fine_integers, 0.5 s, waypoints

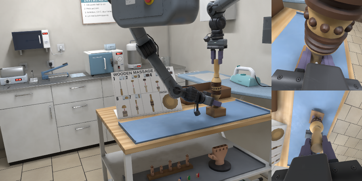R 527 28 322, 0 0 -100, 5 -100 0, 29. L 532 27 78, 86 -29 -41, -32 -95 0, 29. Base. Camera -745 -661 536, 66 71 -25, 72 -69 -6
52728,2847,32160,31399,834,-12,2863,53180,2654,7821,24652,-4061,15967,2891,0,0,0

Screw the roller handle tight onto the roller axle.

52717,2813,32108,31193,-3592,-23,4363,53155,2651,7826,24669,-4060,15961,109,-12,1,-1
